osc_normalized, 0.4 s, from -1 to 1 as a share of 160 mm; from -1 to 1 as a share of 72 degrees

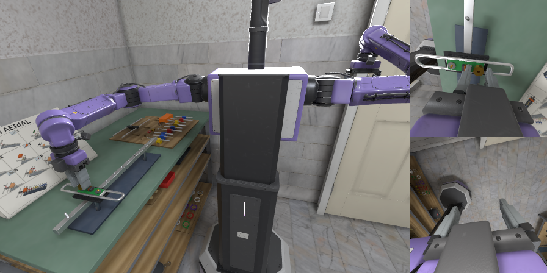R 322 -442 1066, 0 0 -100, 0 -100 0, 94. L -367 522 904, 0 0 -100, 5 100 0, 33. Base. Camera -732 -41 1315, 85 28 -45, 28 -96 -5

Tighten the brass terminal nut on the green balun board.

[0.000, 0.000, 0.000, 0.000, 0.000, 0.000, -1.00, -0.001, -0.001, 0.000, -0.001, 0.000, 0.661, 0.29, 0.000, 0.000, 0.000]
